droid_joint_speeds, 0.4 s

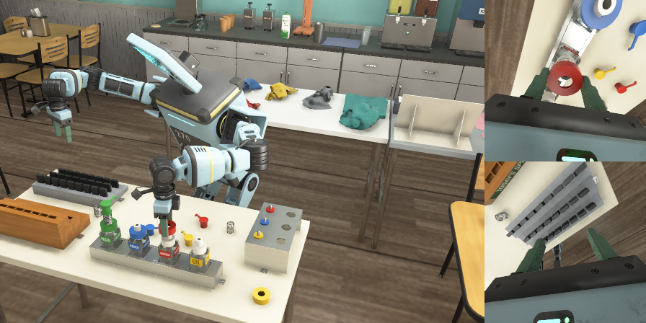R joints 137 48 -97 89 105 -100 41, 531 -302 252, 0 0 -100, 1 -100 0, 75. L joints 134 53 -106 81 -78 92 156, 559 390 181, -1 0 -100, -77 -64 0, 55. Torso joints 424. Base. Camera 1230 1304 1049, -65 -58 -49, -68 74 3

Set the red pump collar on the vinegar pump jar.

[0.00, 0.00, 0.00, 0.00, 0.00, 0.00, 0.00, 0.32, -0.07, 0.01, -0.01, 0.02, -0.03, -0.07, 0.01, 0.52, 0.000, 0.000, 0.000, 0.000]
